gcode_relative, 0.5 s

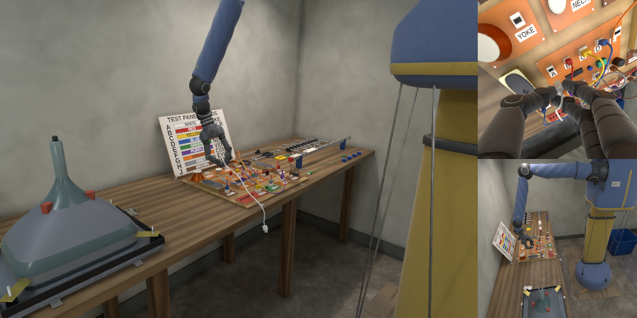R 223 -839 829, -18 34 -92, -90 32 30, 0, tips 0 -12 175, 15 17 179, -15 -2 173. Base. Camera 953 210 1232, -59 -75 -29, -79 62 0

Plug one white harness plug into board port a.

G91 G1 X0.9 Y-3.4 Z-2.0
